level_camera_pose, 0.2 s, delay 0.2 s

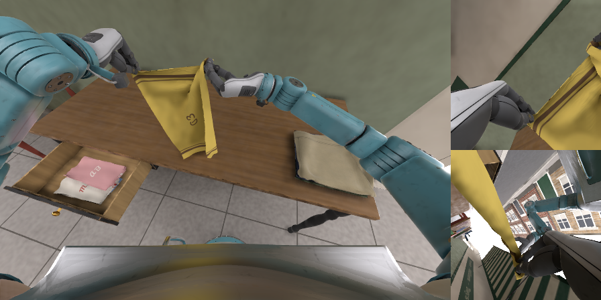R -40 198 407, -70 -30 65, -67 -3 -74, 0, tips 17 42 125, 22 53 127, 3 44 122. L -243 203 405, 0 84 54, 0 54 -84, 0, tips 15 -44 124, 22 -50 126, 4 -46 125. Base. Head 0 55. Camera 1397, 0 82 57, 100 0 0
R490550352430470565433497426000t500500500i500500500m500500500 L439551351500584554500554416000t500500500i500500500m500500500 B500500500 E500500

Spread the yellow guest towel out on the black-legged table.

R491549352422467553438527426000t504540478i495469483m502494496 L440550351499584554500554416000t506465480i496527485m501512493
